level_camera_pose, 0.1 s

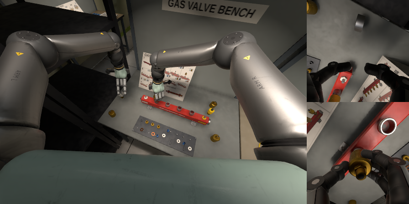R 25 612 445, -1 100 -1, 39 0 -92, 37, tips 0 -24 144, 23 15 144, 0 30 147, -23 22 146. L -207 573 529, 1 100 1, 4 -1 100, 22, tips 0 21 129, 23 -103 129, 0 -19 131, -23 -102 129. Base. Head 2 57. Camera 752, 0 84 54, 100 0 0
R506653361499600499539500408037t500500500i500500500m500500500r500500500 L448643382501600501504499600022t500500500i500500500m500500500r500500500 B500500500 E500500

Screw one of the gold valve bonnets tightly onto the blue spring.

R506655361499600500539500408022t500525490i500498499m500474492r500486496 L448643382500600501505499600022r500501501
